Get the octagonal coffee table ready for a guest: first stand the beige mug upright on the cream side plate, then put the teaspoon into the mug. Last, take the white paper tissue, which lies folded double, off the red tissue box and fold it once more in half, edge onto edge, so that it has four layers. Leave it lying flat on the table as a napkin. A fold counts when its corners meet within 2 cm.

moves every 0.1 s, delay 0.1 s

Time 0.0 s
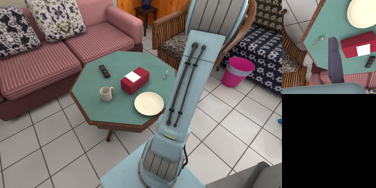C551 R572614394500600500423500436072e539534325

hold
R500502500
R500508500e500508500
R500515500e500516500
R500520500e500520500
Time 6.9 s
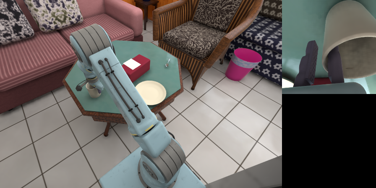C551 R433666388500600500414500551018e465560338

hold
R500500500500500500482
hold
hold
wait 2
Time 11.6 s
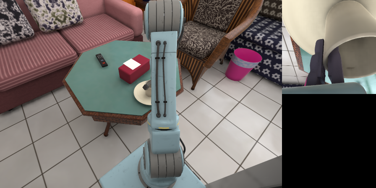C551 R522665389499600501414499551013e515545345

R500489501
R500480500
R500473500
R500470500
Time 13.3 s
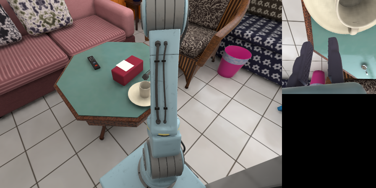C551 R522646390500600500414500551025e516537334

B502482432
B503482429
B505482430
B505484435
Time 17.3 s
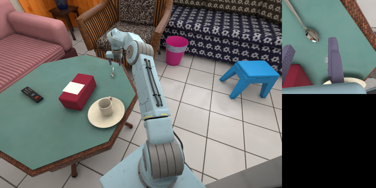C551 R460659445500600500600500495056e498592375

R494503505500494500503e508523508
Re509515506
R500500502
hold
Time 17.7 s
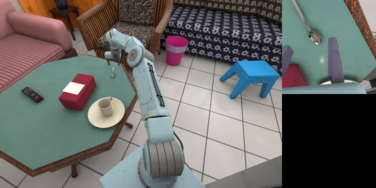C551 R459660447500600500600500501059e500599377

hold
hold
R498501503502499501500
R496503507505497501496
R493507512508495501500
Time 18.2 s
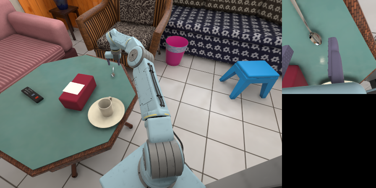C551 R458661448499600502600500502058e500600377

R490511517511494502495
R489512520513493503500
R489511520513493503500
R492508515510495503500
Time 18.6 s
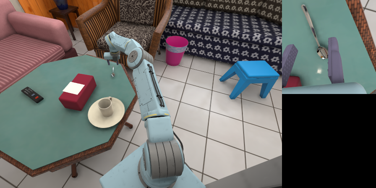C551 R454665455495598518599503512051e500603378

R495505510506497502500
R498502505503499501500
hold
hold
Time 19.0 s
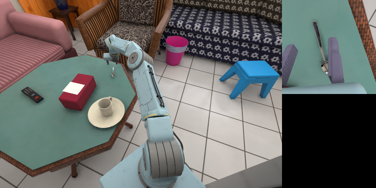C551 R452667459492596526599504516051e500604378

hold
R498502500500499500493
R496505499500499500477
R492510498
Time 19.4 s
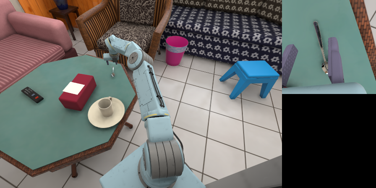C551 R451668459492596526599504517044e499605378

R489514498500500500480
R491519499
R495521499
R498516500
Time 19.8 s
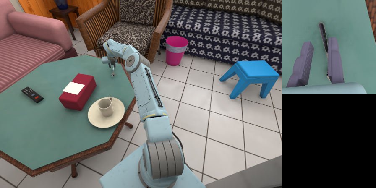C551 R447676458492596526598504517024e496610378

R499511500
R500505500
hold
hold
R499501500499500500476
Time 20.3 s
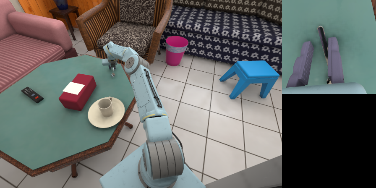C551 R447678458492596526599504517024e496611379

R497500499
R497499499
hold
R500495501
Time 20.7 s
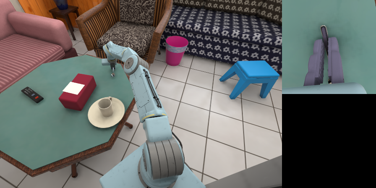C551 R446678458492596525599504517007e495611378

R500491500
R500483497
R501477494
R502474491e513478499
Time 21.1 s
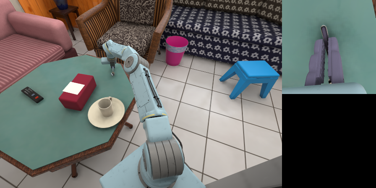C551 R446672457492596525599504517006e496606378

R502476490e513478498
R501482492
R500489494
hold
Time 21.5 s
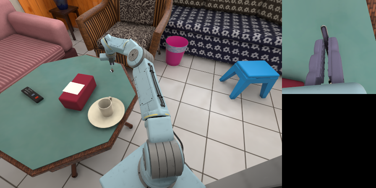C551 R447663453492596525599504517006e500598377

hold
R500500500
hold
hold
R500498497502501500500
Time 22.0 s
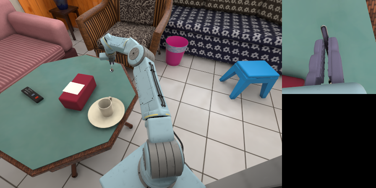C551 R447663453492596525599504517006e501597377

R500495492504503500500
R501491485507505500500
R502488479510507500500
R503484473513509500500
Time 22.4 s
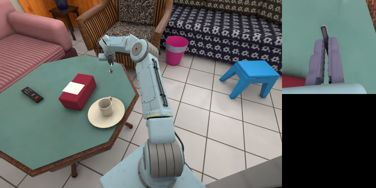C551 R447659447494593536599503510006e506586374

R503482469514510500500e505454478
R503482468514510500500
R503483467515510500500
R503482467515510499500
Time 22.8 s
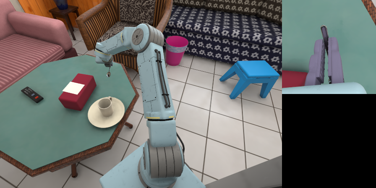C551 R449651433500583556600503496006e505566363

R503482466515511498500
R504483467514511497500e481476475
R503483466515511497500e481480477
R504484465515511497500
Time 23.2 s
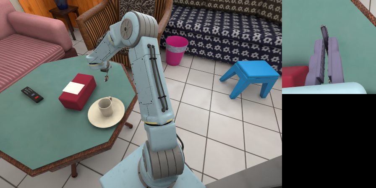C551 R451643418512568572598502481006e497554351

R503484465515511496500
R504484466514511495500
R504484464514511494500
R504484464514511494500
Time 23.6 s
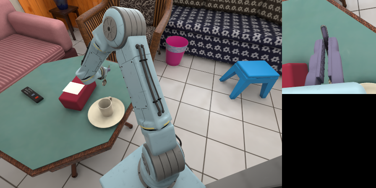C551 R453636402528549583594502467006e486548340

R504485464513511493500
R504485462513511492500e474500481
R504485462513511492500
R504486462513511492500
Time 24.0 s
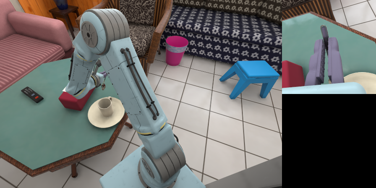C551 R455629386544528585589501453006e476547331

R504487462513511491500
R503487461512512491500
R503488461512512490500
R503493461511511490500
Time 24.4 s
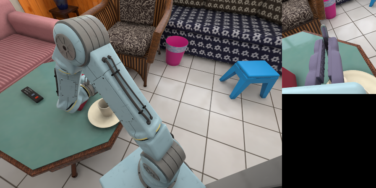C551 R457623370560505580580501440006e464548320

R502501462510510490500e470515484
R501517474506507493500
R499533488502504497500
R497540495
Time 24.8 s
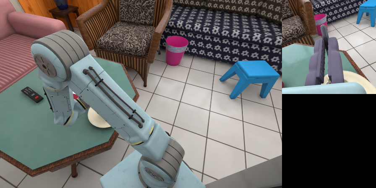C551 R458629359567491574574500433006e452557318

R497539497
R497534497500500500500e483530514
R497529497e487526512
R498521497e491519508
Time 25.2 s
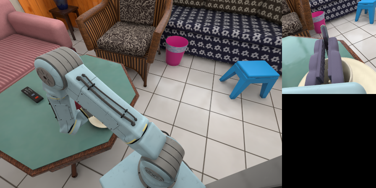C551 R456644357567491574574500433006e444571323

R499513498
R499506499
hold
hold
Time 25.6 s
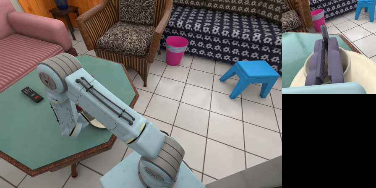C551 R456648357567491574574500433006e442574324

hold
R500502500
R500504500500500500514
R501503500
R501500498
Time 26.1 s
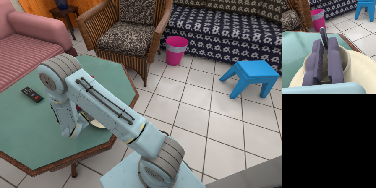C551 R456649357567491574574500433020e442575325

R497497495
R492492492500500500505
R487481487
R484473484499500501507
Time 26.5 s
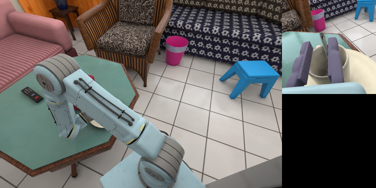C551 R453645353567491574574500433025e442571320

R485478492496498506500
R488487504492496511505e524475507
R492495512490495514500e529479519
R494501514490494514503
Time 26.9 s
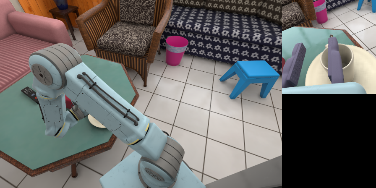C551 R447638353563508577577504436037e450561321

R494504515489494514500
R494505515489494514503
R494505516489494514500
R494505515489493513503
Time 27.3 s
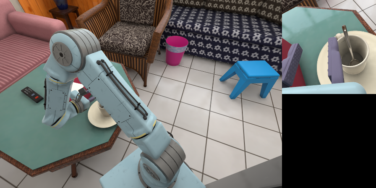C551 R445640360552533579581510443043e462555329

R494504515489493513500e531491519
R493505514488493512504e532492520
R493505514488493512500
R493504514488492512503
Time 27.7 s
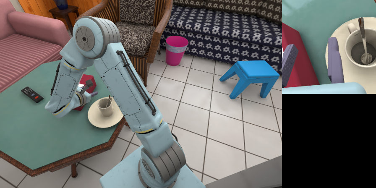C551 R441642366535555575585516449050e475552337

R493504514488492512500
R494504513488492512503
R494504513488492511500
R493504513487492511503e534502518
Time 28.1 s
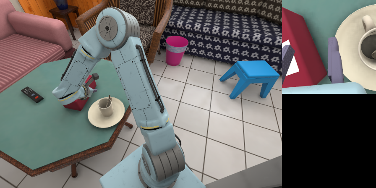C551 R438644371515573567587522456056e489550344

R493504513487491511500e535506520
R493503512487491511503
R493503512487491510500
R493503512487491510503
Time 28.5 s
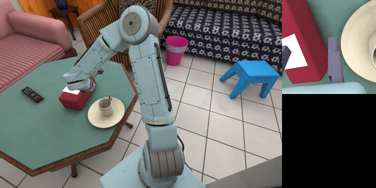C551 R435645376497585553589527462062e500552350

R494503512487491510500
R494503512487491509503
R494503512487490509500e529524522
R494503511487490509503e528528522
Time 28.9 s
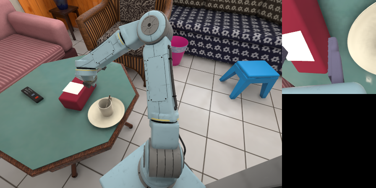C551 R433646381479592534589532469068e512558358

R495502510487491508500e524529520
R495501508489492507500
R497501506492494505500
R498501504495496503500
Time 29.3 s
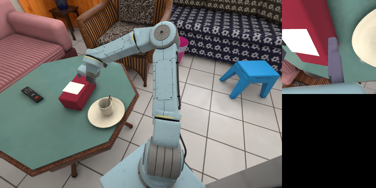C551 R430647385464593513589538475071e524572368

hold
hold
hold
hold
R497504496
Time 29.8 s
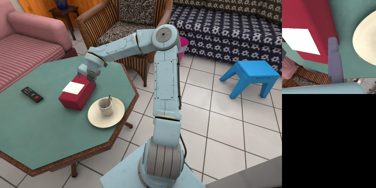C551 R430647386463592510589538476071e525573369

R493509492
R487515485500499500500
R483520481
R486522484e483509505
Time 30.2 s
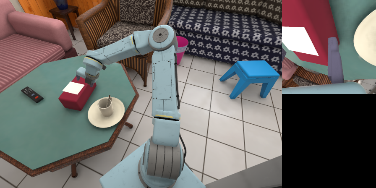C551 R426652381463592510589538476071e518574370

R493521491e489511506
R498517496
R499512499
hold
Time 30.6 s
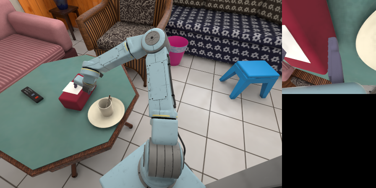C551 R423660377463592510589538476071e515578372

hold
R501501500
R501501500500500499500
hold
hold
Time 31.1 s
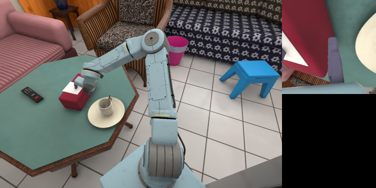C551 R423661377463592510589538477072e515578371

R504502499500500500500
R508502498500500501500
R513503497501500503500
R515503496501500503500
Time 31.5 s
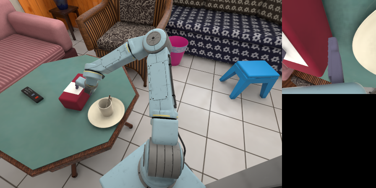C551 R426661377460591511588541477072e519578371

R514503496501500502500
R510502497500500502500
R506500499500500503500
R500499500501500504495
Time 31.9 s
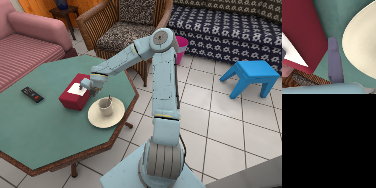C551 R430662375456589512586546477071e524577371

R492498502502500506500e504507503
R486497504503500510488e504513506
R479497507504500513500e503519509
R476497507504500514476
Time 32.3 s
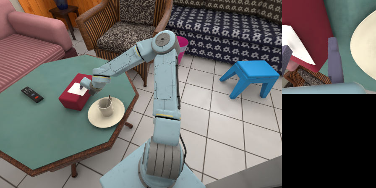C551 R426661377446583515580556479056e526580372

R481493505504500514500
R489486503503500512471
R495485502502500510500
R499486501502500507493
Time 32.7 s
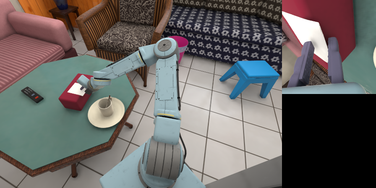C551 R419656379430569518567572483021e530591376

R501490500502500505500
R501494500501500503484
R500497500
R499497499
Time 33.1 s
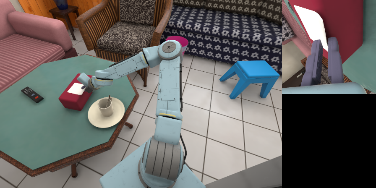C551 R419653378427565519563576484002e533592376

hold
R500499500
R501497500500500498500
R501494500499500496500
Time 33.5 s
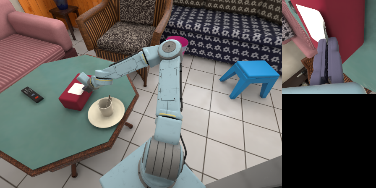C551 R419652378428566519564575484002e532590376

R500488500498500493500
R499483501497500489500e482458483
R497479501497500487500e480463484
R494477501496500486500e479473487
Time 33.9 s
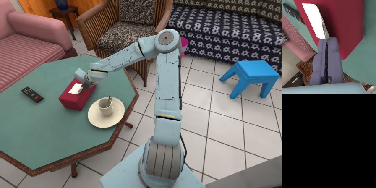C551 R419645379438577517574564481002e525575370

R493476501495500485500e478481490
R492476501495500484500e476485491
R492477501496500485500e475488492
R493479501496500487500
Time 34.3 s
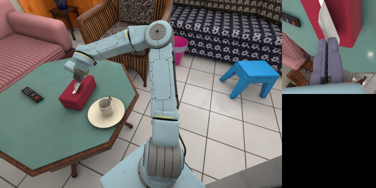C551 R415635380457590512587544477002e515568365

R495485501497500491500
R497491500498500494500
R499496500
hold
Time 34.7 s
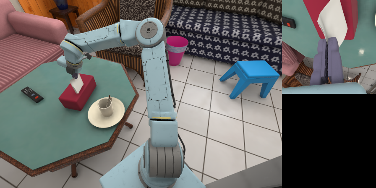C551 R414630380466594509591535476002e510565363

R500500501
hold
hold
hold
hold
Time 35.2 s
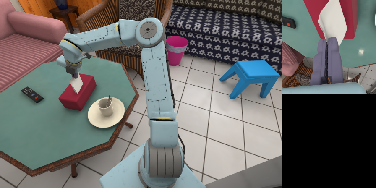C551 R414630380466594509591535476002e510565363

R498498494500500499500
R495496486500500498500
R490493474499500496500
R486492463498500494500
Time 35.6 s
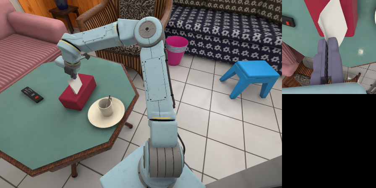C551 R412628376468594509591533476002e506563361

R483496454498499492500
R483503451498499492500e469494487
R482511449498500492500e466499489
R482517451498500492500e464503490
